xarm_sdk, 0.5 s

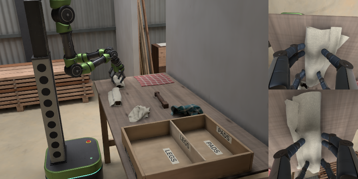R 441 -36 34, -16 11 -98, -99 1 16, 44, tips 0 -31 146, 12 30 147, -12 30 146. L 446 76 34, -17 -10 -98, 99 -5 -16, 44, tips 0 31 145, 12 -30 147, -12 -30 147. Base. Camera 104 -1969 685, 23 91 -35, 97 -26 -4
right.set_servo_cartesian([441.1, -36.1, 34.4, 170.6, 6.2, -91.8])
right.set_gripper_position(297)
right.move_thumb(0.0, -31.1, 145.7)
right.move_index(11.5, 30.2, 146.7)
right.move_middle(-11.5, 30.1, 146.5)
left.set_servo_cartesian([445.7, 76.5, 34.0, -170.6, 5.9, 88.0])
left.set_gripper_position(295)
left.move_thumb(0.0, 30.9, 145.4)
left.move_index(11.5, -30.0, 146.6)
left.move_middle(-11.5, -29.9, 146.8)
base.move(0.0, 0.0, 0.0)

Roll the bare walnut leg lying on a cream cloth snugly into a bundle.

right.set_servo_cartesian([439.8, -36.3, 26.3, 170.1, 6.0, -91.8])
right.set_gripper_position(295)
right.move_index(11.5, 30.3, 146.6)
right.move_middle(-11.5, 30.2, 146.4)
left.set_servo_cartesian([445.4, 76.5, 26.0, -170.0, 5.9, 88.0])
left.set_gripper_position(293)
left.move_thumb(0.0, 31.0, 145.3)
left.move_index(11.5, -30.1, 146.5)
left.move_middle(-11.5, -30.0, 146.7)
base.move(0.2, 0.0, 0.0)
